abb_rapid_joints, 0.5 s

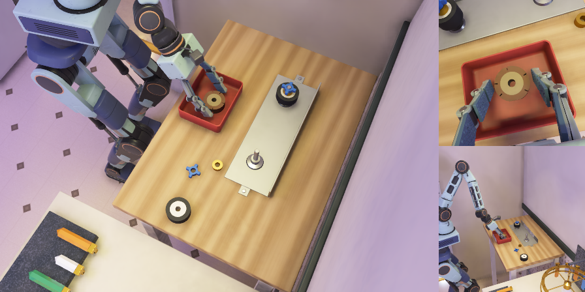R joints -11 31 -43 144 131 34 44, 428 -171 30, 54 -12 -84, -22 -98 0, 71. Torso joints 367. Camera 585 -753 985, -10 43 -90, 97 24 0
MoveAbsJ [-11.1,31.0,-43.0,144.1,130.6,34.1,43.6], vmax, fine, tool0;
g_MoveTo 70.6;
Set_torso [366.6];

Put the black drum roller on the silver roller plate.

MoveAbsJ [-9.6,19.0,-42.6,143.3,118.1,23.2,52.1], vmax, fine, tool0;
